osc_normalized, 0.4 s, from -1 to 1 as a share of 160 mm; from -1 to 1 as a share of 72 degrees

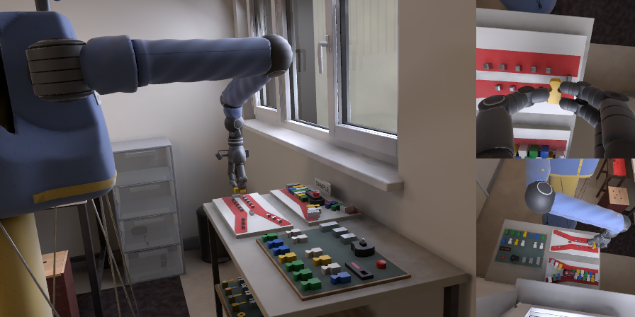R 669 188 66, 0 1 -100, 14 99 1, 16, tips 0 -22 159, 15 16 160, -15 17 160. Camera 59 -1309 537, 37 90 -21, 92 -39 -7

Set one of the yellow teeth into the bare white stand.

[0.026, 0.002, -0.061, 0.000, -0.006, 0.012, 0.99, 0.000, 0.000, 0.000, 0.000, 0.000, 0.000, 0.000, 0.000, 0.000]
